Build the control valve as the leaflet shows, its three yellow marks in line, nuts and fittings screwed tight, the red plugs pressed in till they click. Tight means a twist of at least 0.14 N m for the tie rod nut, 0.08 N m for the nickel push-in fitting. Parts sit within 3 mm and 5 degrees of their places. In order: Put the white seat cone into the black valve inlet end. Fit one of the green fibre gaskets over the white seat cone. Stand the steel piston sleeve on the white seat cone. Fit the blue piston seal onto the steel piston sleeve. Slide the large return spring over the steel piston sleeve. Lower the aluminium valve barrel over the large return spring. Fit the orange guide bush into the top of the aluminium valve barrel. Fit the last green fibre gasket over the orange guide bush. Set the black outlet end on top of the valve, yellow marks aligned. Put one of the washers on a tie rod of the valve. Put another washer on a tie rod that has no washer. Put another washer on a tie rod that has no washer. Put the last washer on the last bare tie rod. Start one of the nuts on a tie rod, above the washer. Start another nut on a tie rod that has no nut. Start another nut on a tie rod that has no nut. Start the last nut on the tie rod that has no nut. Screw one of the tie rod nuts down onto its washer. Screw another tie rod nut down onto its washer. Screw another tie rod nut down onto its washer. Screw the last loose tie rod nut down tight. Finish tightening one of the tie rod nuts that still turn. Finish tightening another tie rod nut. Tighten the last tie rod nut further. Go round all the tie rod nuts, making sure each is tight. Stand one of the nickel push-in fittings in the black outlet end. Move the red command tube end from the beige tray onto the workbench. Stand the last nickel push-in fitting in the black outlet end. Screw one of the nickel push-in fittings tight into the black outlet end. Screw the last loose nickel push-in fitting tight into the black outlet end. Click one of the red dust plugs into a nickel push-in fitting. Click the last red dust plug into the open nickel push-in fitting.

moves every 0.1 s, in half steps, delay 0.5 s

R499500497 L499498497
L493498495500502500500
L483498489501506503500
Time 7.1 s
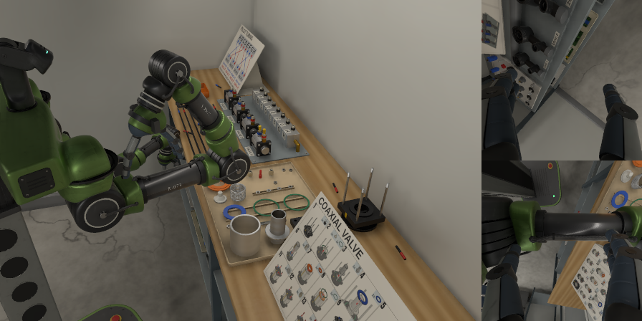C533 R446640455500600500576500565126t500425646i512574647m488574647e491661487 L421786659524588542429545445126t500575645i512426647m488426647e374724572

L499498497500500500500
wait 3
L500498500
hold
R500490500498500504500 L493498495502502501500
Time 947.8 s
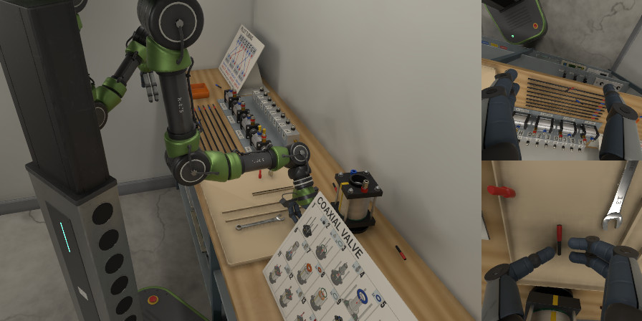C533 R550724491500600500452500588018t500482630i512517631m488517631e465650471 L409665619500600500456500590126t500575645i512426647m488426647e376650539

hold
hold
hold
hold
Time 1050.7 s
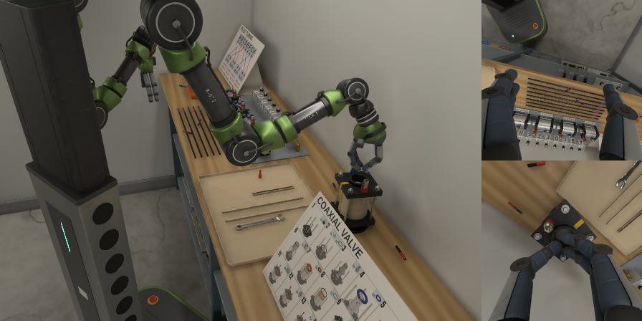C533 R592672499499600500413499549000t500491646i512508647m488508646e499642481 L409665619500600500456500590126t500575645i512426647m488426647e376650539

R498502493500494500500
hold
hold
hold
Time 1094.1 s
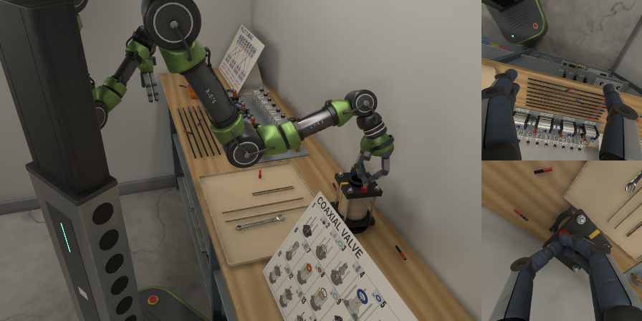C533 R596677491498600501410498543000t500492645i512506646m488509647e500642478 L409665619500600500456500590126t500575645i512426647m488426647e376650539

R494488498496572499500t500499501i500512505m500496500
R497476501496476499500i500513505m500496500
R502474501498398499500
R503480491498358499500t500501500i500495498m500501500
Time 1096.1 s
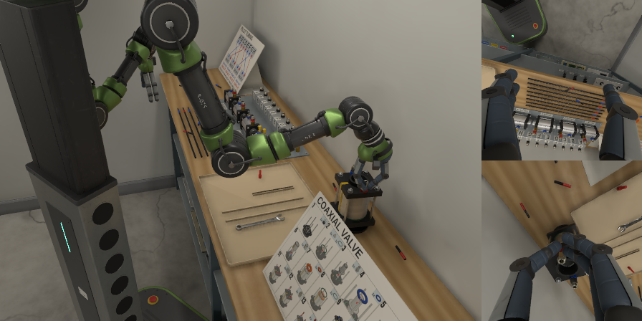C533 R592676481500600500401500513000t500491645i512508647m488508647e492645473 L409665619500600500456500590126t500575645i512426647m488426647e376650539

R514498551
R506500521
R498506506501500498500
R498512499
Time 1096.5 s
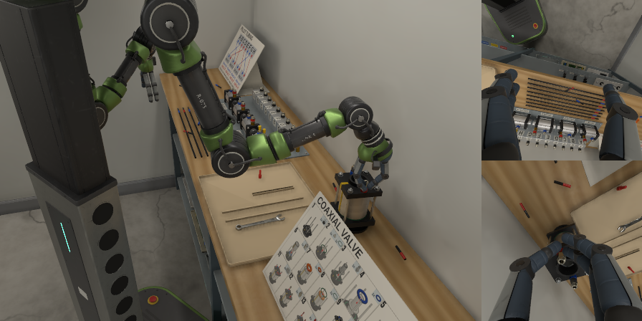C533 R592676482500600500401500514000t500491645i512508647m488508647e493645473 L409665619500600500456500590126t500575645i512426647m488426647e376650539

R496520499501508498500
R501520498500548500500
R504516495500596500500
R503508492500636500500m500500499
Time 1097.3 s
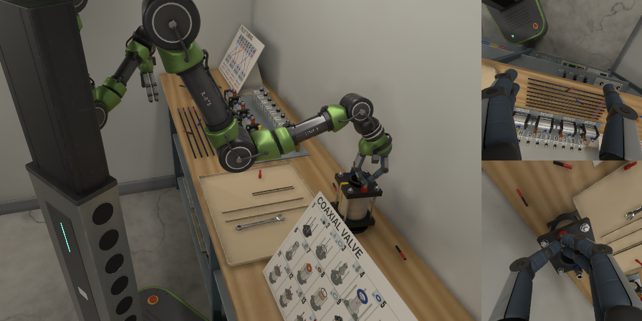C533 R595678492500600500402500520000t500491645i512508647m488508647e496643477 L409665619500600500456500590126t500575645i512426647m488426647e376650539

R497484501496474499500i500506502m500494499
R504480499498396499500
R507482498500356500500t500500499i500499499m500501500
R504496499501340498500i500497499
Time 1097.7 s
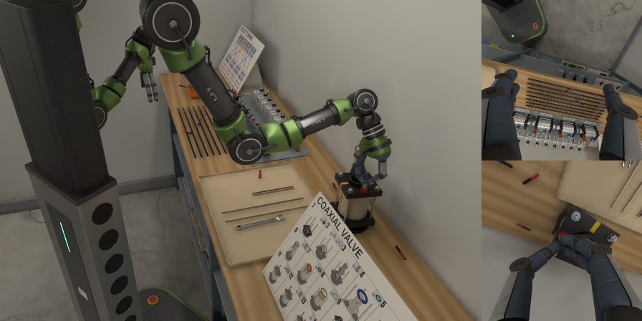C533 R595679491499600501441498581000t500491645i512506646m488510646e504639481 L409665619500600500456500590126t500575645i512426647m488426647e376650539

R501510503501352496500
R497520503499432496500
R496520501499528496500
R498516495499606497500i500498499m500502501
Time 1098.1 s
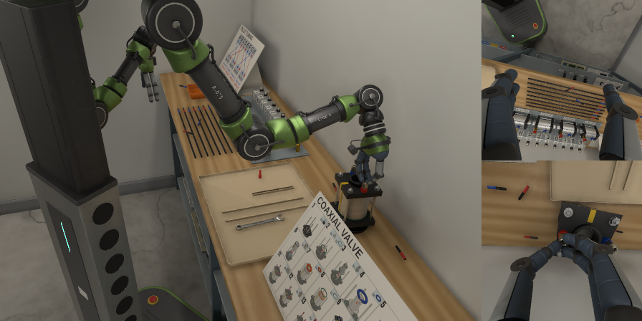C533 R595678491500600500460499592000t500491646i512510647m488506646e506639482 L410665619500600500456500590126t500575645i512426647m488426647e376650539

R501506492500646500500i500497499m500504502
R499502491498662499500t500501500i500498500m500505503
R496498494498652499500m500506504
R494490498496572499500t500502500i500500501
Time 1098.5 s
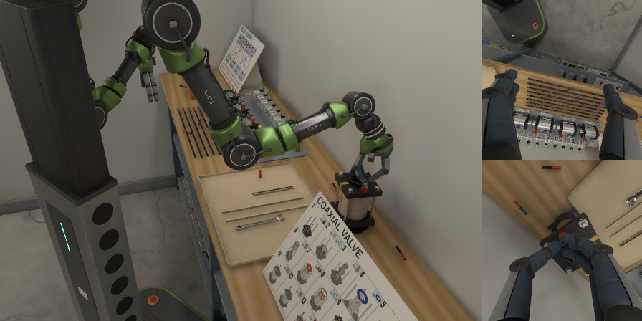C533 R596677491499600500405499532000t500491645i512509647m488507646e498643478 L409665619500600500456500590126t500575645i512426647m488426647e376650539

R497484501498476499500i500502502m500502502
R504482501498396499500t500501500i500503501m500496498
R509482499501356498500t500499500i500504500m500493496
R506494500501340498500t500499500i500504499m500495497
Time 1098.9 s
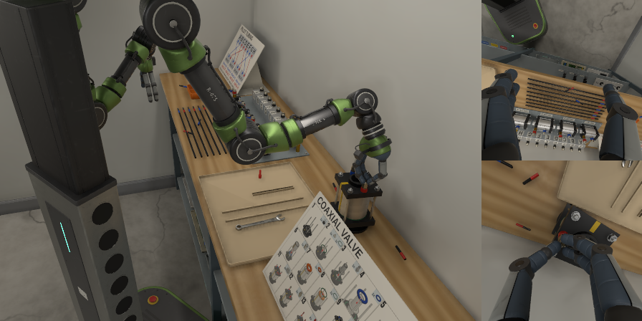C533 R595678491499600501441498581000t500490645i512507646m488508646e504639481 L409665619500600500456500590126t500575645i512426647m488426647e376650539

R503510503499352496500i500502498m500499499
R497520503499432496500i500500499
R494522500499528496500i500498500
R496514494501608498500i500495501m500502501
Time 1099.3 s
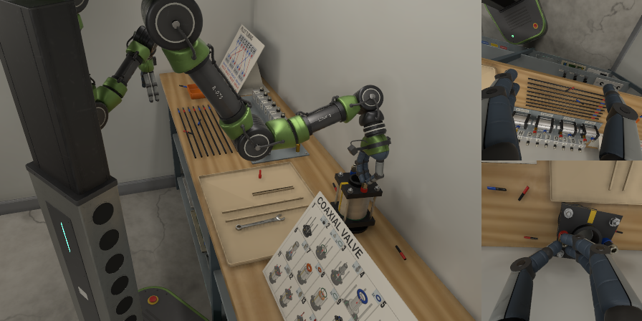C533 R595678491499600501452499588000t500492645i512507647m488511649e506638482 L410665619500600500456500590126t500575645i512426647m488426647e376650539

R499506491500646500500i500493501m500504502
R498502493498664499500i500492501m500506503
R494500494498652499500t500501500i500492501m500508504
R495494496496572499500i500494500m500508503
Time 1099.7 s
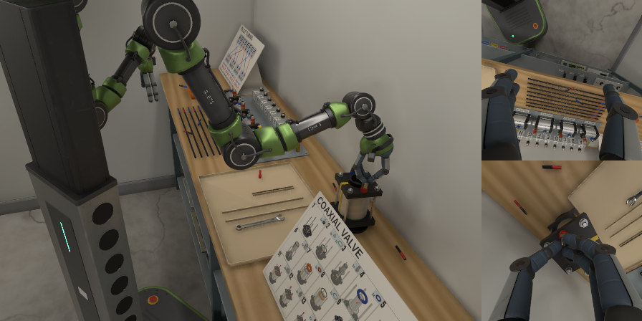C533 R596678492499600500405499532001t500491645i512511646m488507646e498643478 L409665619500600500456500590126t500575645i512426647m488426647e376650539

R500488500498476499500t500502500i500499500m500508503
R505484498498398499500
R510484497501356498500
R508494501501340496500t500499500i500505499m500493497
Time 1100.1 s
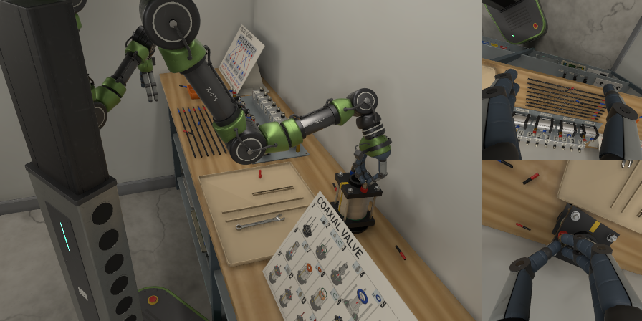C533 R595678491499600501433499574000t500490646i512508646m488506646e504639481 L409665619500600500456500590126t500575645i512426647m488426647e376650539

R505508504499352496500i500509499
R497520503499434496500i500508499
R494522500499528497500i500503500
R494518494501606498500i500500501
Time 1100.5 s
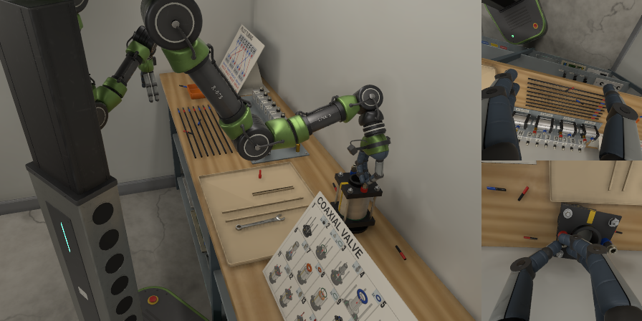C533 R595678491499600501452499588001t500492646i512504648m488515650e506639482 L410665619500600500456500590126t500575645i512426647m488426647e376650539

R499512491500646500500i500499503
R499508491498664499500i500498503
R494502494498654499500i500498503
R493496496496572499500i500502504
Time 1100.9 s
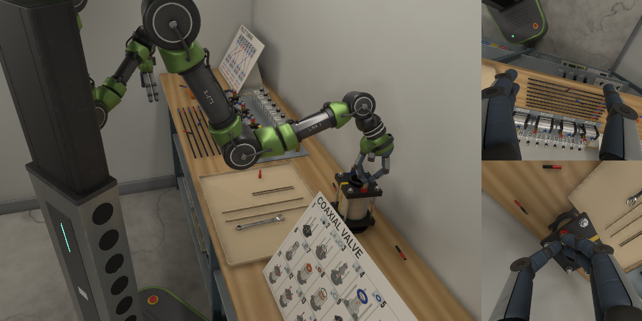C533 R596677491499600500405499532001t500491646i512509646m488509647e498642478 L409665619500600500456500590126t500575645i512426647m488426647e376650539

R495490496498476499500i500508505
R499486496497398501500i500516507
R503488497500358500500i500520506
R502500501498342499500
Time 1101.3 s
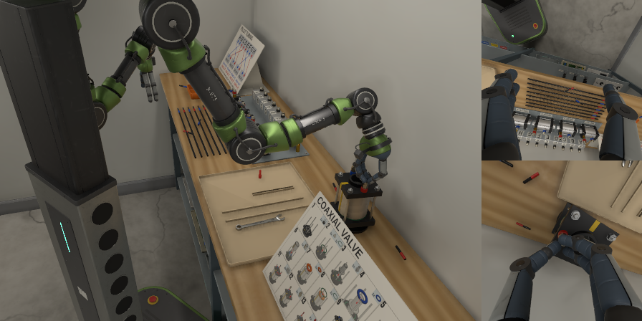C533 R595678491500600501441499580000t500491646i512503643m488508647e504639481 L409665619500600500456500590126t500575645i512426647m488426647e376650539

R501514504499352497500i500510501
R497520503499432496500i500495498
R494522500499528496500i500490497
R496512494501606498500i500490497
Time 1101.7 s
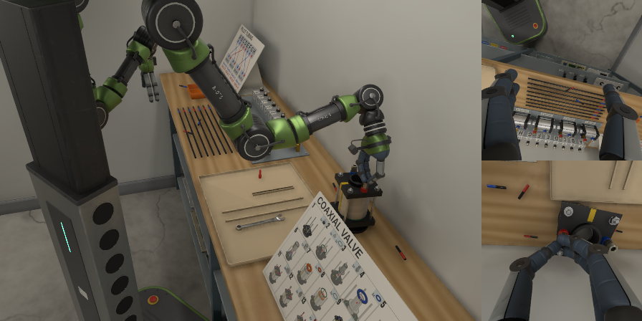C533 R595677491500600501452499588000t500490646i512504647m488508647e506639482 L410665619500600500456500590126t500575645i512426647m488426647e376650539

R499504491500646500500i500491497
R497498490498662499500t500502499i500488495
R494494494496652499500t500504498i500486493
R492486497496572499500t500505498i500484492
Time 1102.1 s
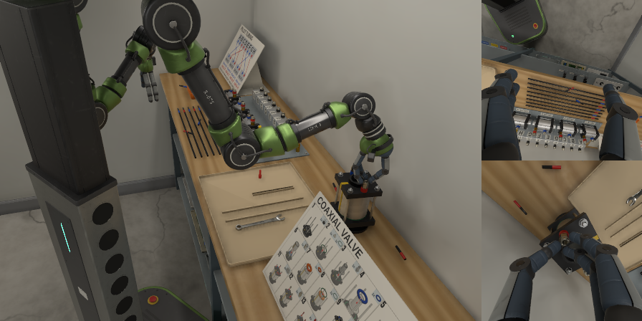C533 R596678492499600500405499532006t500490646i512519650m488508647e498643478 L409665619500600500456500590126t500575645i512426647m488426647e376650539

R496478499496476499500t500507498i500483492m500498500
R503476499498398499500t500508497i500482491
R508480496500356500500t500508497i500483492
R507496498501340498500t500497501i500506503m500501500
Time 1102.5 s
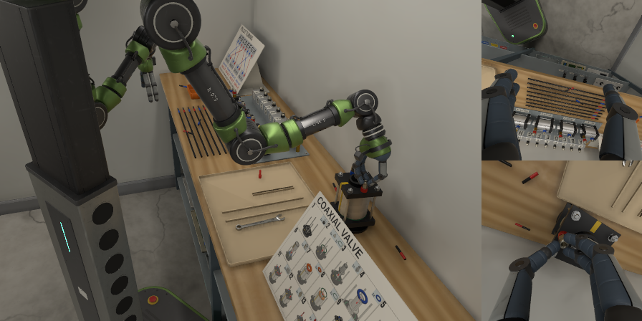C533 R595679491499600502441498581004t500489646i512511648m488509647e504639481 L409665619500600500456500590126t500575645i512426647m488426647e376650539

R504512501499352497500t500497501m500501500
R499522504499432496500
R494522500499528496500
R495518496501606498500i500504501
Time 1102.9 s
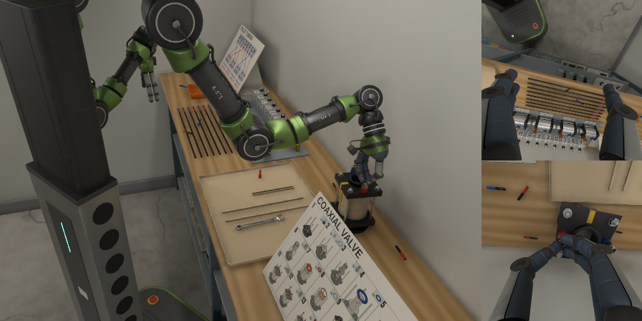C533 R595677491499600501452499588000t500493645i512502644m488508647e505639482 L410665619500600500456500590126t500575645i512426647m488426647e376650539

R499512491500646500500i500507503
R498506495498662499500i500512505m500500499
R492500497498652499500i500512505m500499499
R496490499496572499500i500512505m500497499
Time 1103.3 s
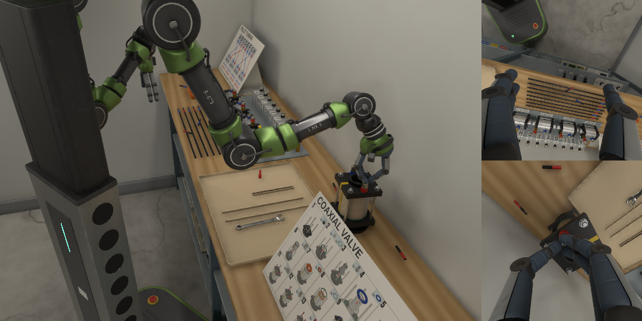C533 R596677491499600500405499532000t500491645i512506646m488508647e498642478 L409665619500600500456500590126t500575645i512426647m488426647e376650539

R501482498498476499500i500513505m500496499
R502482501498398499500
R497488503498366499500i500494498m500501501
R495492502499392497500i500491497
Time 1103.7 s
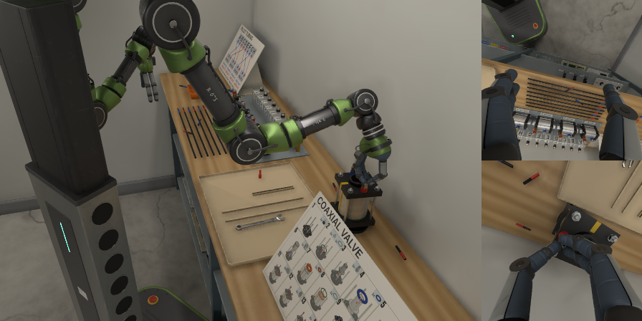C533 R595679491499600501441498581000t500491645i512505645m488509647e504639481 L409665619500600500456500590126t500575645i512426647m488426647e376650539

R496496501499434496500m500502501
Ri500497499
hold
hold
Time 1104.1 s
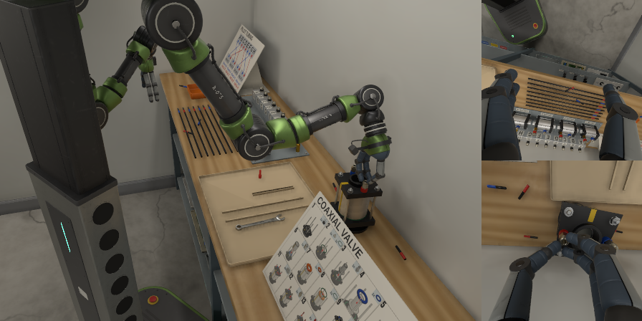C533 R596677491499600501452499588004t500491645i512516649m488506646e506638482 L410665619500600500456500590126t500575645i512426647m488426647e376650539

hold
R498506499499450502500
R499512497499416502500
R499518497499456502500
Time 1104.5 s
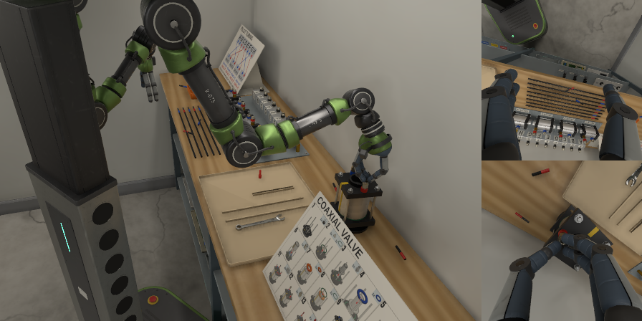C533 R595676491500600500418500557000t500491645i512508647m488508647e500642479 L409665619500600500456500590126t500575645i512426647m488426647e376650539

R498520495500536500500
R501512492501608498500
R501506490500648500500m500499500
R499502491498664499500t500501500i500501501
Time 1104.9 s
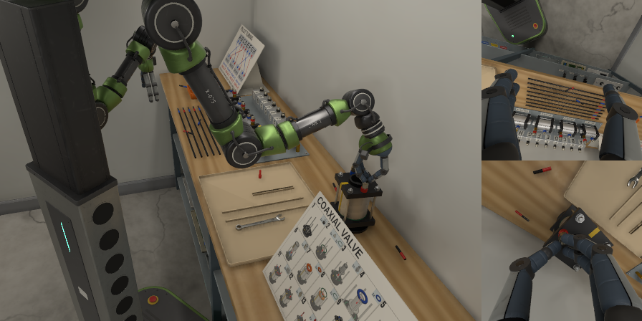C533 R595677492500600500415500552000t500491645i512508647m488508647e499642479 L410665619500600500456500590126t500575645i512426647m488426647e376650539

R494498494496652499500i500502502m500497500
R494490498496572499500t500502500i500503502m500496499
R496484499496476499500i500504502m500495499
R503482499498396499500i500504501m500494498
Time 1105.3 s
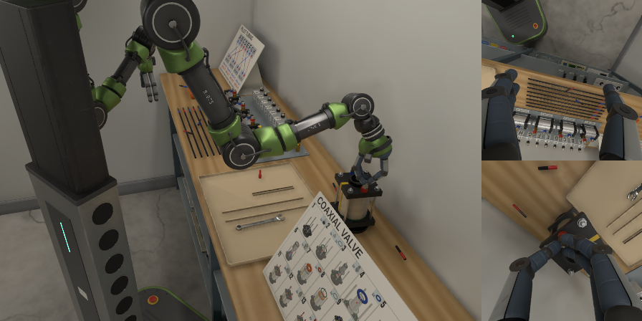C533 R595679491499600500409499542000t500491645i512508646m488508646e499642479 L409665619500600500456500590126t500575645i512426647m488426647e376650539

R507484498498356499500t500499500i500499499m500501500
R504496499499340497500t500499500m500503500
R503510503499352496500i500498499
R497520501499432496500m500501500
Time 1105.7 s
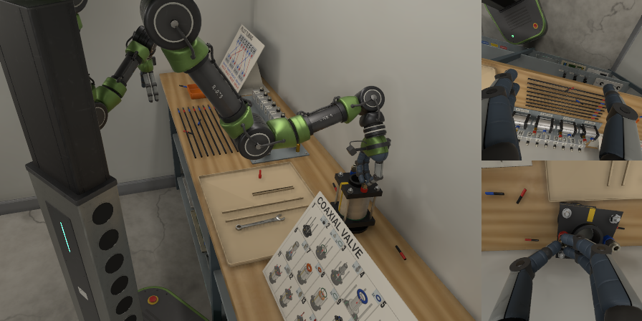C533 R595678491499600502466498594001t500491646i512507647m488509647e508637483 L409665619500600500456500590126t500575645i512426647m488426647e376650539

R496520499501528496500m500501501
R498518495501606498500m500502502
R501514492500648500500m500503504
R501508492498664499500m500504504
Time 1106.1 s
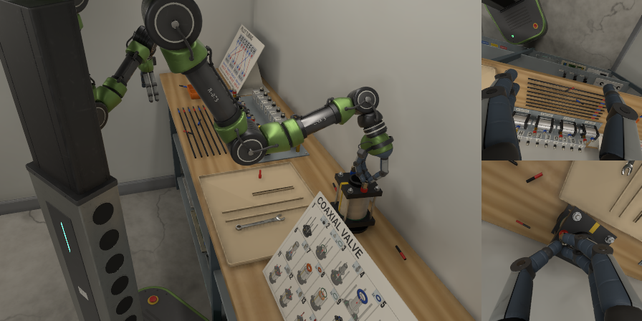C533 R596677491498600500421498561000t500491646i512509647m488507646e501641480 L409665619500600500456500590126t500575645i512426647m488426647e376650539

R496504492498654499500
R498498495496572499500m500507505
R499492497496476501500m500509505
R505490498497396501500m500510505
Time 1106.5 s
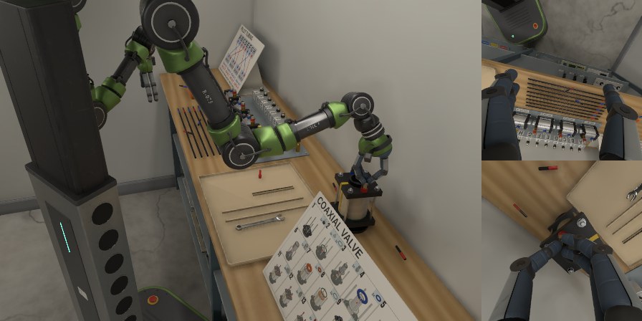C533 R595678491499600501413499550000t500491646i512508647m488505644e499642479 L409665619500600500456500590126t500575645i512426647m488426647e376650539

R508486496498356499500m500506502
R505494498501342498500m500498498
R501508503499352496500i500496499m500495497
R497520503499434496500i500498499m500495497
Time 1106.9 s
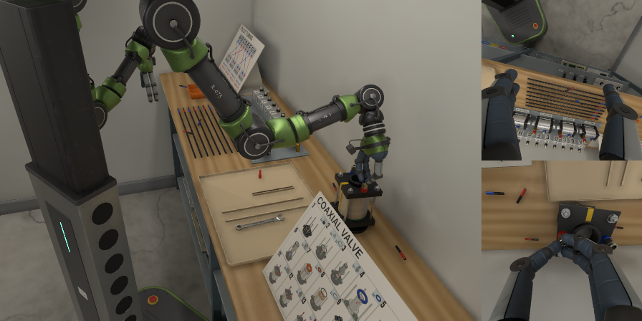C533 R595677491500600502470498595000t500491646i512508647m488506646e508637483 L409666620500600500456500590126t500575645i512426647m488426647e376650539

R496522501499528496500i500499500
R498514495501606498500m500496499
R499506491500646500500i500502501m500495499
R498502493498662499500i500505502m500494498
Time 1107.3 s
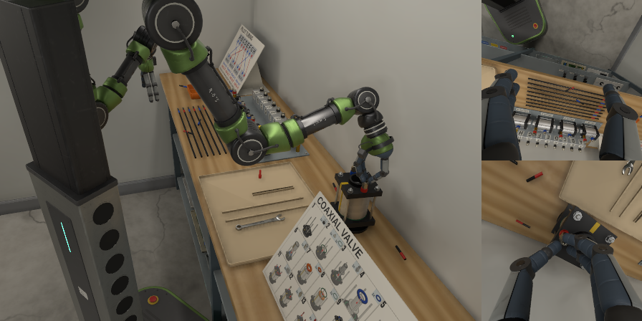C533 R596677491498600501420498561003t500491646i512509647m488514650e501641480 L410665619500600500456500590126t500575645i512426647m488426647e376650539

R494498494496654499500i500508503m500493498
R495492496496572499500t500501499i500510504m500493497
R498484499498476499500t500502499i500511504m500492497
R503482499498398499500i500510504
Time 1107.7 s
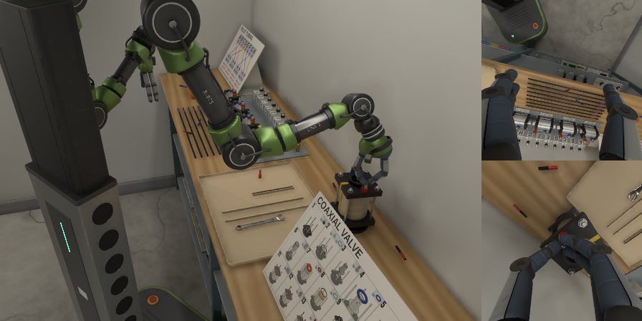C533 R595679491499600501413499550000t500491646i512505645m488510647e499642479 L409665619500600500456500590126t500575645i512426647m488426647e376650539

R505482498500356500500
R504496499499342497500t500499500i500492497m500505502
R501510503499352497500m500506502
R497520503499432496500
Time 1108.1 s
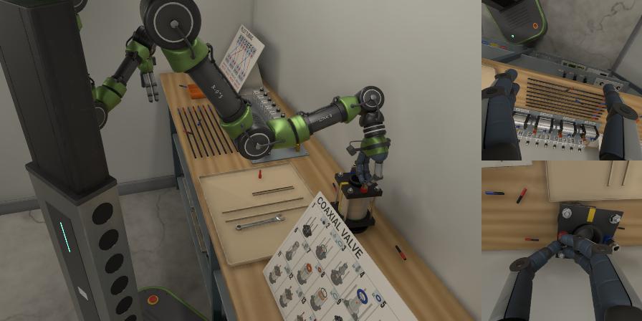C533 R595678491500600502466498594000t500490646i512507646m488508647e508637483 L409665619500600500456500590126t500575645i512426647m488426647e376650539

R496522501499528496500
R496518494501606498500m500505503
R501512492500648500500m500508505
R499508491498664499500m500509505
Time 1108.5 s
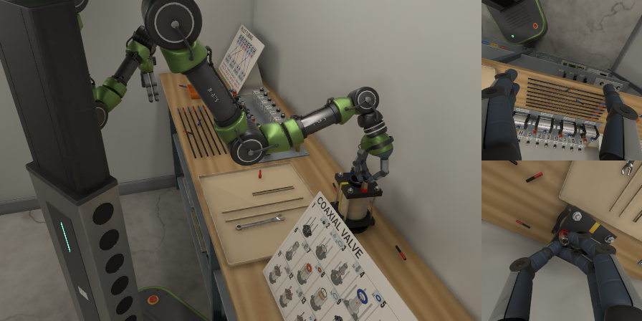C533 R596677491498600501428498569001t500492645i512517650m488502644e501641480 L409665619500600500456500590126t500575645i512426647m488426647e376650539

R496504494497654501500m500510505
R497498497496572501500m500511505
R499492497497476501500
R503488497497398501500m500509504
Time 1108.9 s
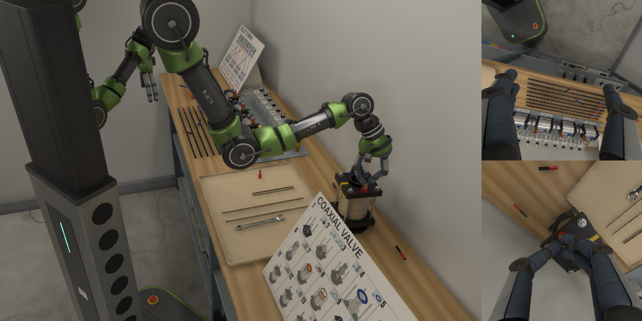C533 R595678491499600501413499550000t500491645i512508647m488504644e499642479 L409665619500600500456500590126t500575645i512426647m488426647e376650539

R506482496500356500500m500498500
R504494499499342497500m500494498
R501508503499352496500i500497499m500493497
R497520503499432496500i500499500m500495498
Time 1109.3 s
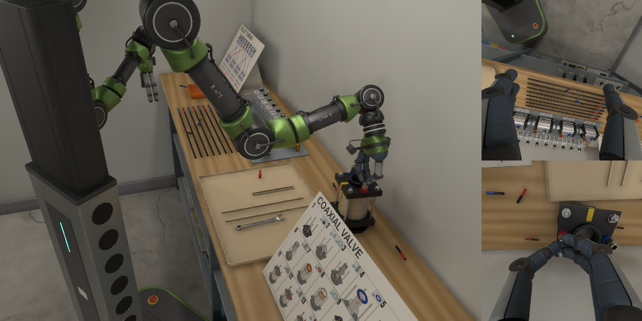C533 R595678491500600502470498595000t500491645i512508647m488508646e508637483 L409665619500600500456500590126t500575645i512426647m488426647e376650539

R496522501499528496500
R498514495501606498500m500496498
R499508491500646500500i500502501m500495498
R499502491498664499500t500500501i500506502m500494498
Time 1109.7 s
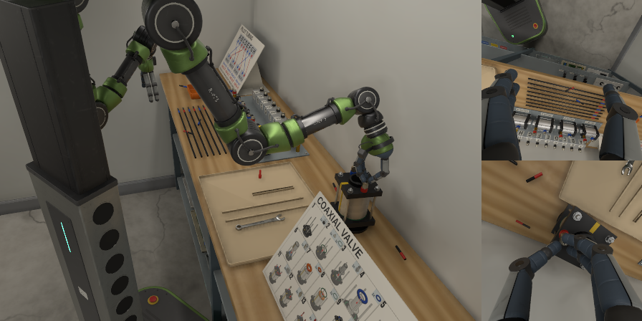C533 R596677491497600501421498561003t500491645i512508647m488513649e502641480 L409665619500600500456500590126t500575645i512426647m488426647e376650539

R496498494496654499500t500501501i500509503m500493498
R495492496496572499500i500512504m500492498
R498484499496476499500t500502501i500514505m500491499
R503482499498396499500i500515505m500490498
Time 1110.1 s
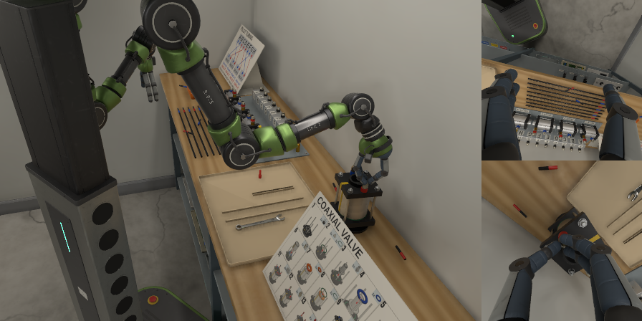C533 R595679491499600501413499550000t500491645i512505645m488509647e499642479 L409665619500600500456500590126t500575645i512426647m488426647e376650539

R507482498500356500500
R504492501501342498500t500499499i500499499m500499497
R501508504499352497500m500504499
R497520503499434496500
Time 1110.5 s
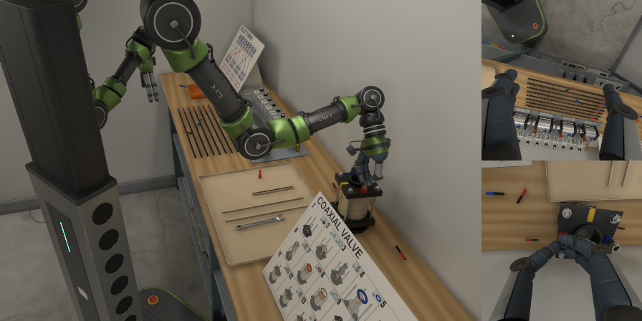C533 R595678491500600501470499595000t500491646i512506646m488509647e508637483 L409665619500600500456500590126t500575645i512426647m488426647e376650539

R494522500499528497500m500503501
R496514494501606498500m500505503
R499508489500646500500i500499500m500508505
R496506492500664500500i500500501m500510505
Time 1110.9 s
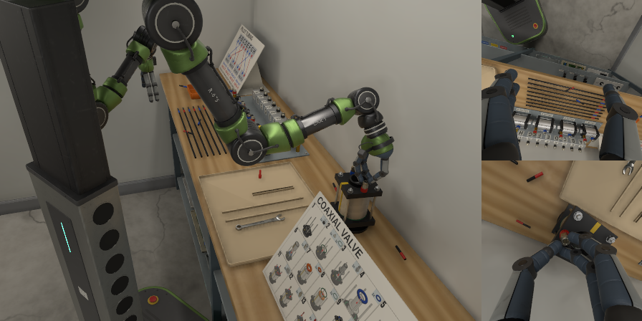C533 R596677491498600501427498569001t500492647i512518650m488502646e501641480 L410665619500600500456500590126t500575645i512426647m488426647e376650539

R491504495498654499500i500500501m500512505
R495494496496572499500m500514506
R501486496496476501500m500516506
R500486500497396501500m500517506
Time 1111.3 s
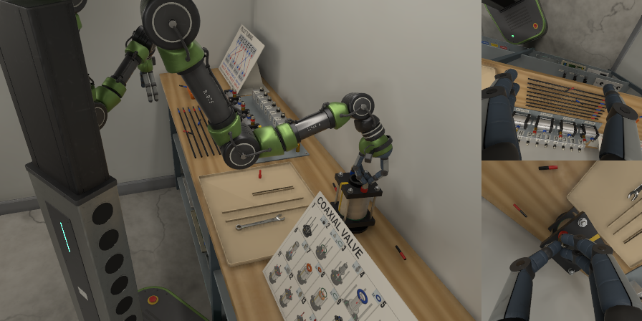C533 R595678491499600500413499550000t500491646i512507646m488503644e499642479 L409665619500600500456500590126t500575645i512426647m488426647e376650539

R498490506500364500500
R496492507499390497500
Ri500495497m500501500
Ri500495496
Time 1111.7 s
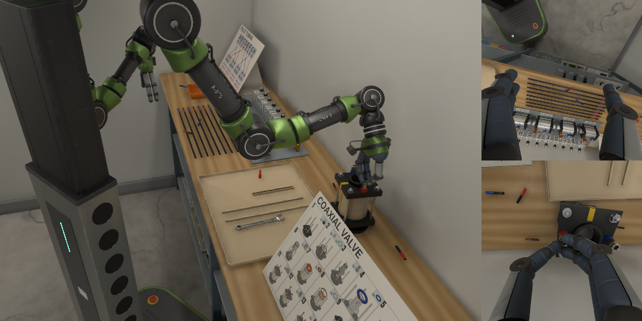C533 R595678490500600502470499595000t500491646i512508647m488505645e508637483 L409665619500600500456500590126t500575645i512426647m488426647e376650539

Rm500495498
R498498499500496500500i500501500
hold
Ri500502502
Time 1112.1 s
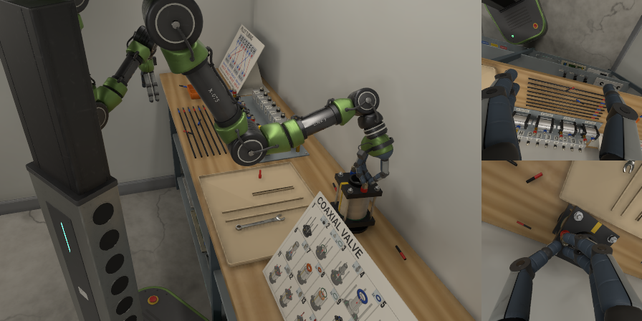C533 R596677491499600500424499565001t500491646i512510648m488508647e501641480 L410665619500600500456500590126t500575645i512426647m488426647e376650539

hold
R496498499500492500500
R498506499502452501500
R500514500503420499500
